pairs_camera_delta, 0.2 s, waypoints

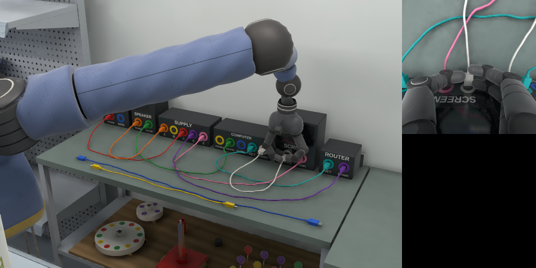R 272 83 1665, 2 89 46, -86 -22 46, 8, tips 0 -18 159, 15 7 162, -15 17 159. Base. Camera 824, -2 -91 -42

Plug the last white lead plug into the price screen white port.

position x=+1 y=-2 z=+2 rotation rx=-1.0 ry=-0.7 rz=+0.4 grip=-8 thumb thumb_x=+0 thumb_y=+25 thumb_z=-17 index index_x=+0 index_y=-22 index_z=-16 middle middle_x=+0 middle_y=-20 middle_z=-11 | base forward=+0 left=+0 turn_left=+0.0
